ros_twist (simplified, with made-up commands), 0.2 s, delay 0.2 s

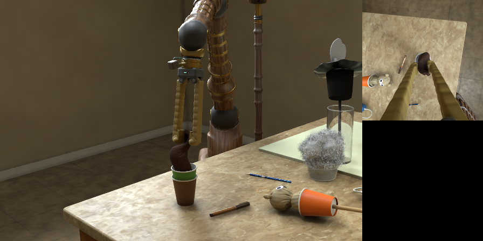R 1024 -133 209, 22 -9 -97, -49 -87 -3, 35. Camera 2512 -34 669, -96 -7 -26, -7 100 -4

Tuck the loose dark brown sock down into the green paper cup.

twist: {linear: {x: -0.002, y: -0.003, z: 0.024}, angular: {x: 0.00, y: 0.00, z: 0.00}}
gripper: {position: 0.015}
